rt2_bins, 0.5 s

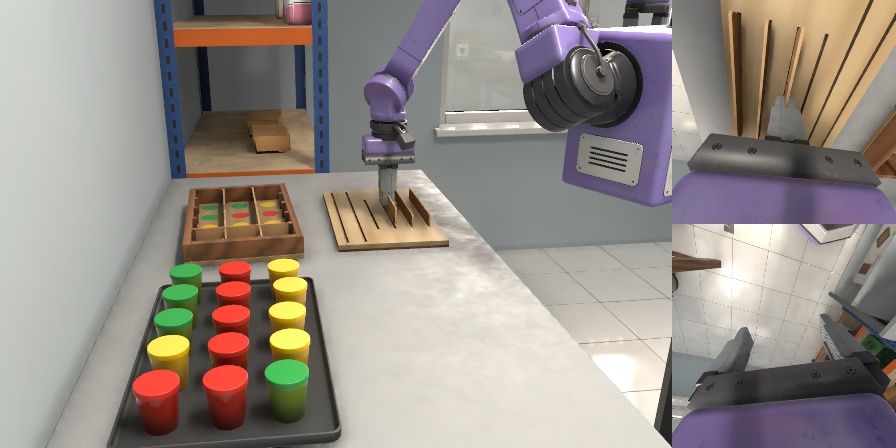R 383 -398 301, 0 0 -100, 0 100 0, 94. L 423 300 45, 0 0 -100, 44 90 0, 2. Base. Camera -525 1014 425, 79 -50 -35, -53 -85 -1

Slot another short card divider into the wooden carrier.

0 128 128 128 128 128 128 0 140 144 155 128 127 165 255 128 128 128
